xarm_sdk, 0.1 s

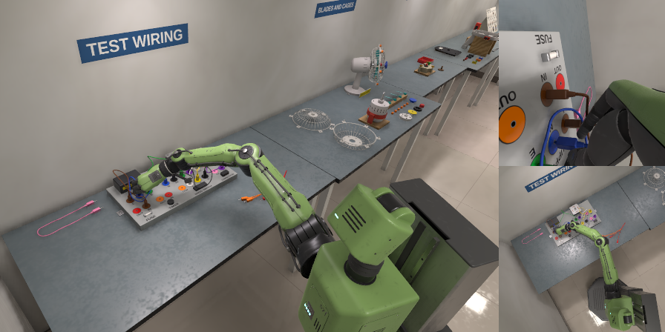R 482 -719 68, 48 -54 -69, 78 63 5, 8, tips 16 31 124, 15 63 125, 7 43 71, -10 40 66. Base. Camera 464 313 957, -31 -73 -61, -94 32 9
arm.set_servo_cartesian([482.4, -718.7, 67.6, 175.4, 46.1, 125.8])
arm.set_gripper_position(67)
arm.move_thumb(15.6, 30.6, 124.5)
arm.move_index(15.2, 62.9, 125.4)
arm.move_middle(6.6, 43.4, 71.4)
arm.move_ring(-10.0, 39.8, 66.1)
base.move(0.0, 0.0, 0.0)

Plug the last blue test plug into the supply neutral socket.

arm.set_servo_cartesian([481.7, -718.4, 72.8, 175.2, 46.3, 126.5])
arm.set_gripper_position(66)
arm.move_thumb(15.4, 30.6, 124.5)
arm.move_index(15.3, 62.7, 125.7)
arm.move_middle(6.6, 43.4, 72.4)
arm.move_ring(-10.0, 39.7, 66.6)
